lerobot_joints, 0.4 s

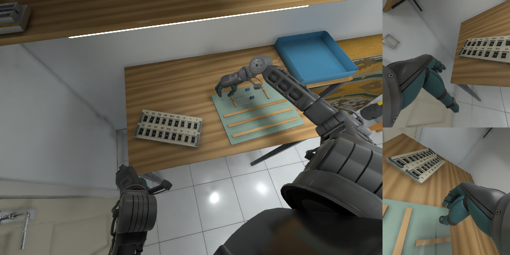R joints -20 53 20 96 84 -65 -52, 422 -508 89, 1 1 -100, 79 61 1, 29, tips 15 24 125, 24 67 126, 6 69 126, -10 40 66. L joints 15 20 -51 136 -6 -107 52, 367 47 179, 0 0 -100, -100 0 0, 96, tips 15 12 123, 21 -106 124, 4 -106 125, -13 -107 122. Torso joints 555. Base. Head -45 66. Camera 202 -42 756, 29 -29 -91, -71 -71 0
{"right_j1.pos": -20.0, "right_j2.pos": 52.8, "right_j3.pos": 20.4, "right_j4.pos": 95.6, "right_j5.pos": 83.9, "right_j6.pos": -64.5, "right_j7.pos": -52.0, "right_grip.pos": 30, "right_thumb_x.pos": 15.2, "right_thumb_y.pos": 24.4, "right_thumb_z.pos": 124.8, "right_index_x.pos": 23.8, "right_index_y.pos": 67.1, "right_index_z.pos": 125.9, "right_middle_x.pos": 6.0, "right_middle_y.pos": 69.0, "right_middle_z.pos": 125.7, "right_ring_x.pos": -9.7, "right_ring_y.pos": 39.9, "right_ring_z.pos": 65.7, "left_j1.pos": 14.7, "left_j2.pos": 20.0, "left_j3.pos": -51.0, "left_j4.pos": 135.9, "left_j5.pos": -5.7, "left_j6.pos": -106.6, "left_j7.pos": 52.0, "left_grip.pos": 100, "left_thumb_x.pos": 15.0, "left_thumb_y.pos": 12.0, "left_thumb_z.pos": 123.1, "left_index_x.pos": 21.1, "left_index_y.pos": -105.6, "left_index_z.pos": 124.2, "left_middle_x.pos": 4.0, "left_middle_y.pos": -106.2, "left_middle_z.pos": 125.3, "left_ring_x.pos": -12.6, "left_ring_y.pos": -106.9, "left_ring_z.pos": 121.5, "t1.pos": 555.2, "forward.pos": 0.0, "left.pos": 0.0, "turn_left.pos": 0.0, "pan.pos": -45.0, "tilt.pos": 66.0}

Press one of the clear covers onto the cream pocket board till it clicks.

{"right_j1.pos": -34.7, "right_j2.pos": 43.2, "right_j3.pos": 36.8, "right_j4.pos": 104.1, "right_j5.pos": 66.4, "right_j6.pos": -56.5, "right_j7.pos": -23.1, "right_grip.pos": 27, "right_thumb_x.pos": 15.2, "right_thumb_y.pos": 26.4, "right_thumb_z.pos": 124.8, "right_index_x.pos": 23.8, "right_index_y.pos": 67.0, "right_index_z.pos": 125.0, "right_middle_x.pos": 6.0, "right_middle_y.pos": 67.5, "right_middle_z.pos": 124.7, "right_ring_x.pos": -9.7, "right_ring_y.pos": 39.9, "right_ring_z.pos": 65.8, "left_j1.pos": 14.8, "left_j2.pos": 20.0, "left_j3.pos": -51.0, "left_j4.pos": 135.9, "left_j5.pos": -5.8, "left_j6.pos": -106.8, "left_j7.pos": 51.9, "left_grip.pos": 100, "left_thumb_x.pos": 15.0, "left_thumb_y.pos": 12.0, "left_thumb_z.pos": 123.1, "left_index_x.pos": 21.1, "left_index_y.pos": -105.6, "left_index_z.pos": 124.2, "left_middle_x.pos": 4.0, "left_middle_y.pos": -106.2, "left_middle_z.pos": 125.3, "left_ring_x.pos": -12.6, "left_ring_y.pos": -106.9, "left_ring_z.pos": 121.5, "t1.pos": 554.4, "forward.pos": -0.1, "left.pos": -0.1, "turn_left.pos": 0.0, "pan.pos": -44.8, "tilt.pos": 66.0}
